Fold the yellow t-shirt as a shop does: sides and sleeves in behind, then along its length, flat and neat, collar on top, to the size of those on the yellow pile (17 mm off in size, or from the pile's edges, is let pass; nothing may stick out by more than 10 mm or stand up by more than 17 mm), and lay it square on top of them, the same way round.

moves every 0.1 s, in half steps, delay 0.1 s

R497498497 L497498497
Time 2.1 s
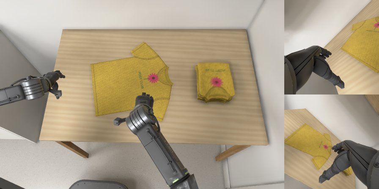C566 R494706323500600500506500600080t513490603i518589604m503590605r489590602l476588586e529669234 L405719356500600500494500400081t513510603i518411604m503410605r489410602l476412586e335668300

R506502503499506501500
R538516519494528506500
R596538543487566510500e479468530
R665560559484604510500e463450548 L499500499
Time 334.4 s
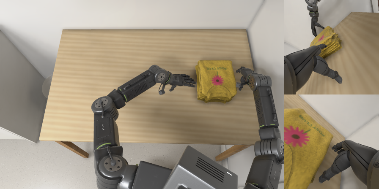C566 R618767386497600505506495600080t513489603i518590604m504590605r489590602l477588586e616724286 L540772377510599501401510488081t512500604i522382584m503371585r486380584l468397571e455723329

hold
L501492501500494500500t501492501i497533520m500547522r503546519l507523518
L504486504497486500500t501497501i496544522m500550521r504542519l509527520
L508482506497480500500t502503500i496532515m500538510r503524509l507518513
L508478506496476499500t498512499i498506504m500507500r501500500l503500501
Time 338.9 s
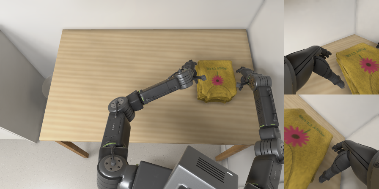C566 R619767386497600505506495600080t513489603i518590604m504590605r489590602l477588586e616724285 L560754388547588508502508400081t513510603i518411604m503411606r489410602l477415587e471727328

L494538486494498483500
L496536487496500487500
L497530491
L499528493
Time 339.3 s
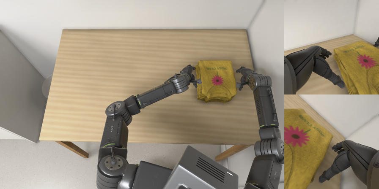C566 R619767386497600505506495600080t513489603i518590604m504590605r489590602l477588586e616724286 L560760386554584506503505400081t513510603i518411604m503411606r489410602l477415587e468731326

L501524496
L501524496
L504520496
L504516496
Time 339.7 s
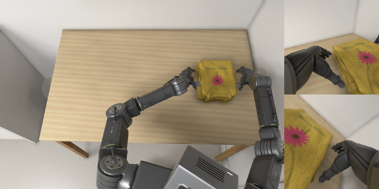C566 R619767386497600505506495600080t513489603i518590604m504590605r489590602l477588586e616724286 L560764386555584506503505400081t513510603i518411604m503411606r489410602l477415587e469733324

L504512496
L503510497
L504508499
L504506499
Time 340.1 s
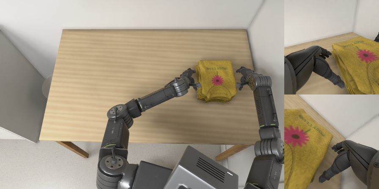C566 R619767386497600505506495600080t513489603i518590604m504590605r489590602l477588586e616724286 L561766386555584506503505400081t513510603i518411604m503411605r489410602l477415587e470734324

hold
hold
hold
L499498496500494500500
L500500494500490500500
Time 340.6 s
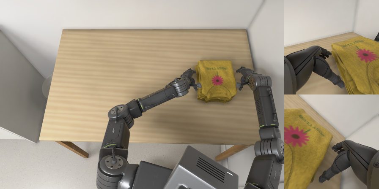C566 R619767386497600505506495600080t513489603i518590604m504590605r489590602l477588586e616724286 L562767386555584506503505400081t513510603i518411604m503411606r489410602l477415587e471734324

L503500494500488500500
L503500494501486501500
L504500496503486500500
L504500496501488501500
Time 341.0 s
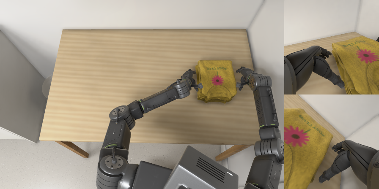C566 R619767386497600505506495600080t513489603i518590604m504590605r489590602l477588586e616724286 L562767385554584510510505401081t513510603i518411604m503411606r489410602l477415587e473735323

L507500496500492500500
L507500496500494500500
L509498497
L509498497
